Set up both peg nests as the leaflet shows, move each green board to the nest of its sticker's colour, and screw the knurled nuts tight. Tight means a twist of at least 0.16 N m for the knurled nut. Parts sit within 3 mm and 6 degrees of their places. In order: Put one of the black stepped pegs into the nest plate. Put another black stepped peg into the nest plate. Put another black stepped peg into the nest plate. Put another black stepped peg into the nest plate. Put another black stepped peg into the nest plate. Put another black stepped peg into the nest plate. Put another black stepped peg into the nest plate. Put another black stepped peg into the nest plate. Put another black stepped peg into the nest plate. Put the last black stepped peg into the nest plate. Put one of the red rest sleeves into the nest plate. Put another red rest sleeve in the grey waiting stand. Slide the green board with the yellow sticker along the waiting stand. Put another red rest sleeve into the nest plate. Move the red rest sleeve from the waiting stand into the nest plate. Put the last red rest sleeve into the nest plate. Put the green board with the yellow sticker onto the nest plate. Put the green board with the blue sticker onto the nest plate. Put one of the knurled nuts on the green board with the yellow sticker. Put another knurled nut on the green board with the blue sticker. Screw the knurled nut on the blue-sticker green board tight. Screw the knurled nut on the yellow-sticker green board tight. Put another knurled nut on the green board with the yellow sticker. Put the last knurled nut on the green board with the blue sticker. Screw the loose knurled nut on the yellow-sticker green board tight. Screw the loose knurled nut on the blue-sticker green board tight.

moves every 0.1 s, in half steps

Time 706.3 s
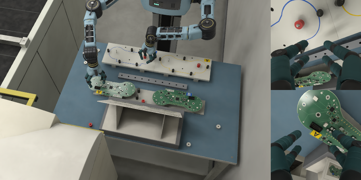C559 R430853475501596472594508533057t519466631i519538631m481537631r481461631e429791567 L507853517489599497579507439030t518523631i519477631m481478631r481522631e589784516

R515502473471576486500t500505500i500489500m500494500r500512500 L525506441534452469500
R515502473469576487500t500503500i500495500m500495500r500505500 L525506444531454471500
R516502474472572488500i500495500m500496500r500505500 L522506451529460475500
R513500484479552490500t500506499i500493499m500492499r500507499 L516504467520472484500
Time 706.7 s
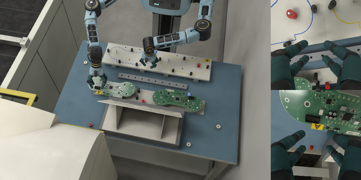C559 R432854470493591458600504491042t519472631i519530631m481529631r481470632e428792569 L511854508504599515592502461030t518523631i519477631m481478631r481522631e583787516

R510498490485530493500t500501500i500499500m500499500r500502500 L510502483
Ri500499500m500500499r500501500
Ri500501500m500501500
R502498503500502500500
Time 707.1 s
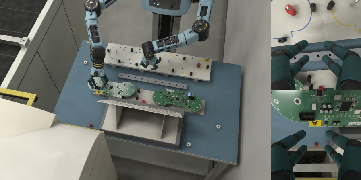C559 R433854469490588454598500478038t519473631i519527631m481527631r481473631e427792569 L512854506507598520594500467030t518523631i519477631m481478631r481522631e581788517

hold
hold
hold
B505500500
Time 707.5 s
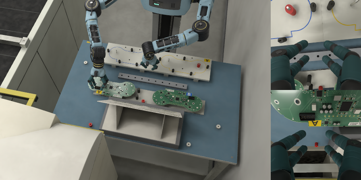C559 R433854469490588454597500478038t519473631i519527631m481527631r481473631e428792569 L512854506507598520594500467030t518523631i519477631m481478631r481522631e581788517

B514500500
B525501500
B534501500
B541501500
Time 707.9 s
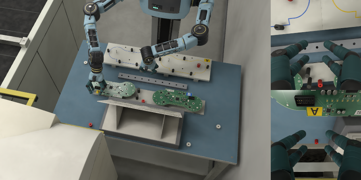C559 R430854458490588454597500478038t519473631i519527631m481527631r481473631e426792560 L510854495507598520594500467030t518523631i519477631m481478631r481522631e579788508

B546501500
R502496503 L502498503 B549501500
B550501500
B549501500
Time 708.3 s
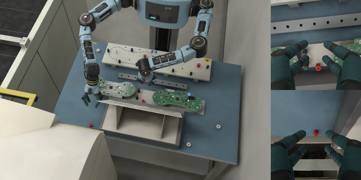C559 R426854438490588454597500478038t519473631i519527631m481527631r481473631e421792541 L505854475507598520594500467030t518523631i519477631m481478631r481522631e575788488

B545501499
B539501499
B531501500
B523501500
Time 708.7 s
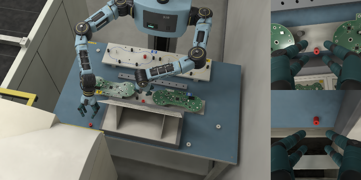C559 R422854422490588455597500478038t519473631i519527631m481527631r481473631e418792525 L502854459507598520594500467030t518523631i519477631m481478631r481522631e571788472

B513501500
hold
hold
hold
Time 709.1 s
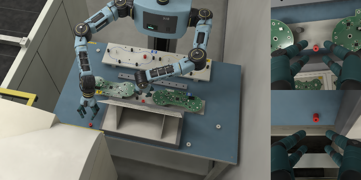C559 R422853421489588454597500478038t519473631i519527631m481527631r481473631e417792521 L502854458507598520594500467030t518523631i519477631m481478631r481522631e571788468

hold
hold
hold
hold
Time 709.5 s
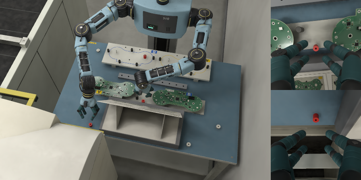C559 R422854420490588454597500478038t519473631i519527631m481527631r481473631e417792521 L501854457507598520594500467030t518523631i519477631m481478631r481522631e571788469

hold
R502508499 L502516503
R500522490 L504536502
R498542480 L504552502
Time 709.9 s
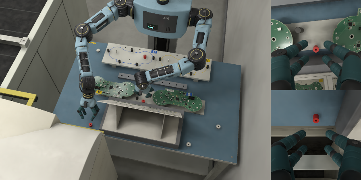C559 R422856420490588454597500478038t519473631i519527631m481527631r481473631e418793520 L501857458507598520594500467030t518523631i519477631m481478631r481522631e570789469

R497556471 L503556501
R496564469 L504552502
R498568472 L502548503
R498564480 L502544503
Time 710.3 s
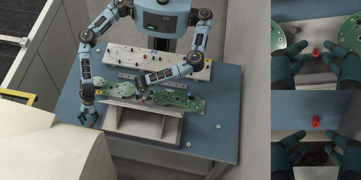C559 R421866415490589455597500478038t519473631i519527631m481527631r481473631e424798515 L502866458507598520594500467030t518523631i519477631m481478631r481522631e569793469

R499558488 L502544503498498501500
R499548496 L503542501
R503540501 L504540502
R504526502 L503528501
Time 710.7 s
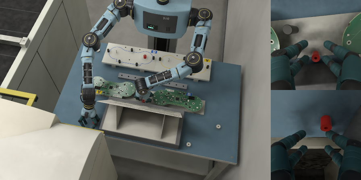C559 R420874413490588454597500478038t519473631i519527631m481527631r481473631e428802512 L502872458507598520595500468030t518523631i519477631m481478631r481522631e568797470

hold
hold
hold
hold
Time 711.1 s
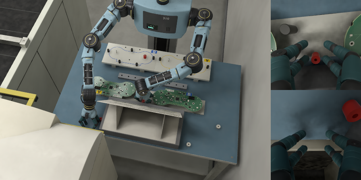C559 R420875413490588454597500478038t519473631i519527631m481527631r481473631e429803512 L502874458506598519595500468030t518523631i519477631m481478631r481522631e568798470

R502474503 L502500503t500495500i500506499m500505500r500496500
R502450506500498500500 Lt500491500
R498424518503488501500 Lt500496500i500506500m500505500r500496500
R495410532507476500500e457452525 Lt500496500i500505500m500505500r500496500
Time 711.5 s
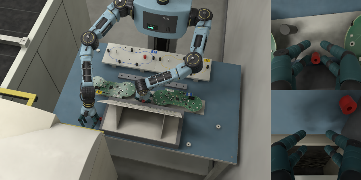C559 R420868414491589454598500480038t519473631i519527631m481527631r481473631e426801514 L502874458506598520595500468018t518517631i519482631m481482631r481518631e568798470

R495406545513462501500e456454531 Lt500497500i500504500m500504500r500496500
R496412551517448500500e463458528 Lt500499500i500501500m500501500r500498500
R501432550523434501500 Lt500496498i500508497m500509496r500492497
R505454545525424505500 L503496501t500491496i500517493m500518492r500482493
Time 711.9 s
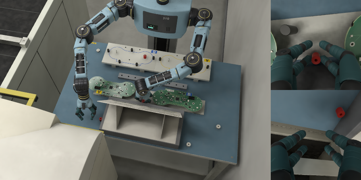C559 R419855422501592462600502508038t519473631i519527631m481527631r481473631e419794519 L501874458506598519595500468009t518513630i519488630m481485631r481516631e568798470

R511474541526418506500 L503482501t500486493i500523488m500525487r500476488e496486498
R516486537527416508500 L503468501i500518490m500525487r500475487
R522494536526414509500 L504450502t500495497i500509495m500521490r500479490
R528498537525414512500 L504438502t500502501i500499501m500511496r500489496
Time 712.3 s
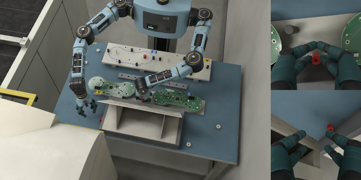C559 R422854428511597478586502551038t519473631i519527631m481527631r481473631e421792517 L502869458506598519595500468000t518508627i519497626m481485630r481515630e569796470

R538500537522416514500 L504424502t500507503i500490503m500503499r500498499
R545504537520416518500 L506418505500502500500i500490503
R550506538518418519500 L519428514500508500500t500502501i500496501m500507498r500493498
R549506536515426519500 L537446526502516499500t500493497i500510496m500517493r500482493
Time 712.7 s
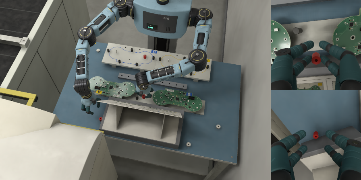C559 R428855433508599493555501583038t519473631i519527631m481527631r481473631e423792514 L503857459506598519594500466008t518513630i519489629m481485631r481517631e572790468

R538504527511446512500e510492490 L560468541502528499500t500484492i500522488m500528485r500472486e555474489
L582482555502540499500t500484492i500523486m500531482r500469483
L601492569502548499500t500492496i500513492m500527486r500473486
L611498577502552499500t500498499i500504498m500518492r500482492
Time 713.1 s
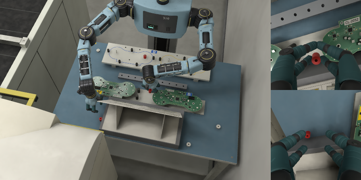C559 R431855436505600498539500592038t519473631i519527631m481527631r481473631e424791514 L515854467510598517585500448000t518507627i519497625m481486630r481516630e582786467

L617500582502554499500t500505502i500495502m500508497r500492497
L617500582502554499500t500508503i500489504m500502499r500498499
Re505504497 L606500573502550499500m500503499e581488512
L587500559502542499500t500498499i500503499m500513495r500487495
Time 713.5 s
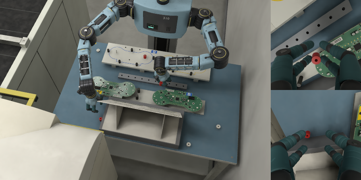C559 R432855436505600498539500592038t519473631i519527631m481527631r481473631e424791513 L532854478514598513567500426011t518515630i519488629m481485631r481517631e598785468

L557500541502528496500t500487494i500519490m500525488r500475488
Lt500481490i500527483m500533480r500467481
Li500520487
L505500504502502499500t500493497i500510494m500525487r500475487
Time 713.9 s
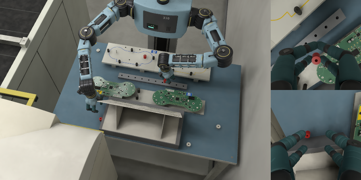C559 R432855436505600498539500592038t519473631i519527631m481527631r481473631e424791513 L538854482516598512560500420000t518508626i519497625m481486630r481516630e603784469

Lt501500500i500501499m500516493r500484493
Lt500506503i500492504m500506498r500493498
Lt500509503i500488504m500502499r500497499
Li500490504 B501500500
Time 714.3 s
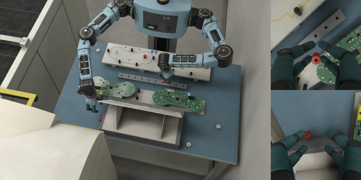C559 R432855436505600498539500592038t519473631i519527631m481527631r481473631e424791513 L538854482516598513560500420009t518514629i519489628m481484631r481517630e603784469

Lt500496498i500506497m500515493r500485494 B503500500
Lt500484492i500522488m500528485r500473486 B505500500
Lt500480490i500528483m500533480r500467481 B507500500
Lt500487493i500519488 B509500500
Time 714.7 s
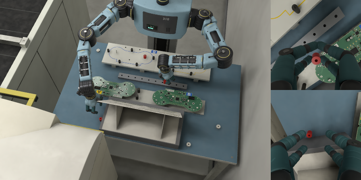C559 R431855434505600498539500592038t519473631i519527631m481527631r481473631e424791512 L537855479516598513560500420000t518508626i519498624m481486630r481516630e603784467

Lt500493498i500510495m500525488r500475488 B510500500
Lt500500501i500501500m500516493r500484493 B510500500
Lt500506503i500491504m500507498r500493498 B510500500
Lt500509503i500488504m500503499r500498499 B509500500
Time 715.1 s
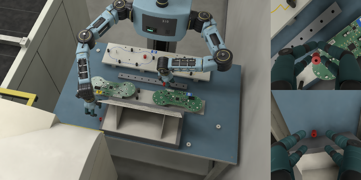C559 R430855429505600498539500592038t519473631i519527631m481527631r481473631e423791508 L536855475516598513560500420002t518511628i519493627m481485630r481516630e602784463

Lt500507502m500503499r500497499 B508500500
Lt500495498i500506497m500515494r500485494 B507500500
Lt500484493i500522489m500527486r500472486 B505500500
Lt500480490i500528484m500533480r500467481
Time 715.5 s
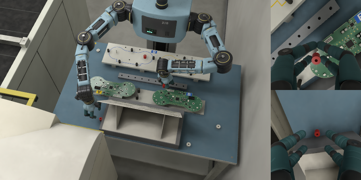C559 R429855427505600498539500592038t519473631i519527631m481527631r481473631e422791505 L536855473516598513560500420000t518508627i519497625m481486630r481516630e601784460

Lt500487493i500519488
Lt500494497i500510495m500525487r500475488
Lt501500500i500501500m500516493r500484493
Lt500506503i500491504m500507498r500493498
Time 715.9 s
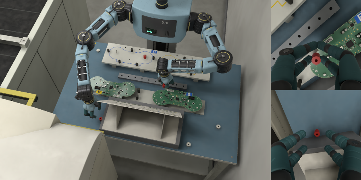C559 R429855427505600498539500592038t519473631i519527631m481527631r481473631e422791505 L536854473516598513560500420000t519509627i519496625m481486630r481516630e601784460

Lt500509503i500488504m500502499r500498499
Lr500497499
Lt500496498i500505497m500515494r500485494
Lt500484493i500521489m500527486r500472487
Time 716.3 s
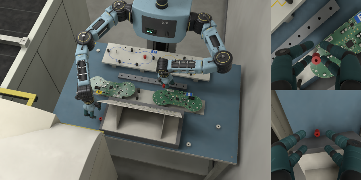C559 R429855427505600498539500592038t519473631i519527631m481527631r481473631e422791505 L536855473516598513560500420006t519513628i519491627m481485630r481516630e601784460

Lt500480490i500528483m500533480r500467481
Lt500486493i500520488
Lt500494498i500510495m500525487r500475488
Lt500500501i500501500m500516493r500484493
Lt500506503i500491504m500507498r500494498
R502500503 Lt500509503i500488504m500503499r500498499
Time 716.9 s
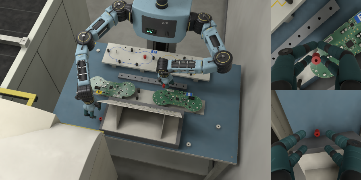C559 R429855427505600498539500592038t519473631i519527631m481527631r481473631e422791505 L536855473516598513560500420002t519511629i519493627m481485631r481516630e601784460

R504514502 Lt500507502m500503499
R507532503 Lt500496498i500505498m500515494r500485494
R509560503 Lt500484493i500521489m500527486r500473487
R512580504 Lt500480490i500528484m500533480r500467481
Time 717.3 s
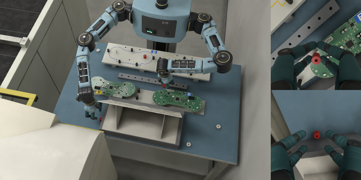C559 R430861427505600498539500592038t519473631i519527631m481527631r481473631e423793504 L536854473516598513560500420000t519508627i519497625m481486630r481516630e601784460

R511586505 Lt500486493i500520488
R511580505 Lt500494497i500510494m500525486r500475487
R505568504 Lt500500501i500501500m500516493r500484493
R505554504 Lt500506503i500491504m500506498r500493498
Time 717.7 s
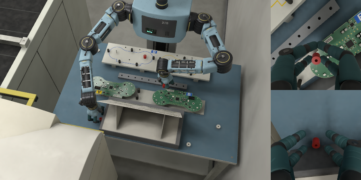C559 R431872427505600498539499592038t519473631i519527631m481527631r481473631e426799503 L536855473516598513560500420000t519508627i519497625m481486630r481516630e601784460

R502534503 Lt500509503i500488504m500502499r500497499
Lt500507502i500490504
Lt500496498i500505498m500515494r500486495
Lt500485493i500520489m500527486r500474487
